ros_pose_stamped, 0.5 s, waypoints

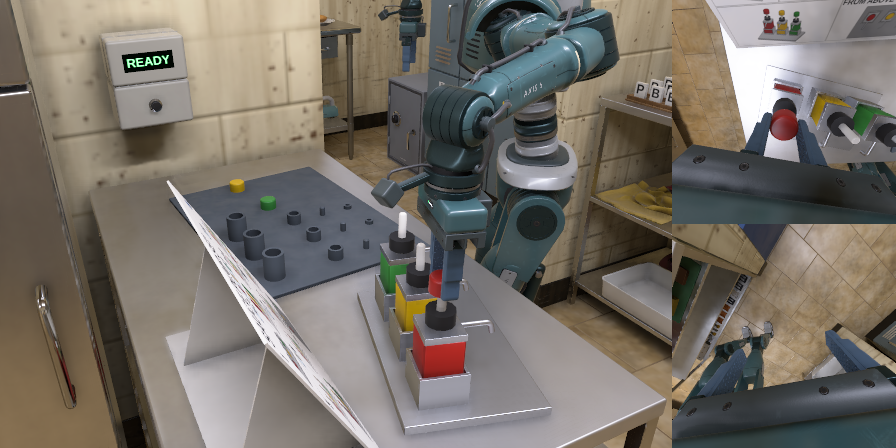R 332 -380 1088, 0 0 -100, 0 -100 0, 110. L 115 788 1071, 1 2 -100, 41 -91 -1, 34. Base. Camera 74 1440 1475, 24 -86 -45, -97 -25 -2
right_pose: {position: {x: 0.3320, y: -0.3800, z: 1.0879}, orientation: {x: -1.000, y: 0.000, z: 0.000, w: 0.000}}
right_gripper: {position: 0.1100}
left_pose: {position: {x: 0.1145, y: 0.7881, z: 1.0715}, orientation: {x: -0.978, y: -0.207, z: -0.008, w: 0.006}}
left_gripper: {position: 0.0344}
base: {forward: 0.0000, left: 0.0000, turn_left: 0.000}

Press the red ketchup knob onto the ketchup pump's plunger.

right_pose: {position: {x: 0.3320, y: -0.3797, z: 1.0880}, orientation: {x: -1.000, y: 0.000, z: 0.000, w: 0.000}}
left_pose: {position: {x: 0.1146, y: 0.7881, z: 1.0715}, orientation: {x: -0.978, y: -0.207, z: -0.008, w: 0.006}}
left_gripper: {position: 0.0455}
base: {forward: 0.0001, left: -0.0001, turn_left: 0.000}
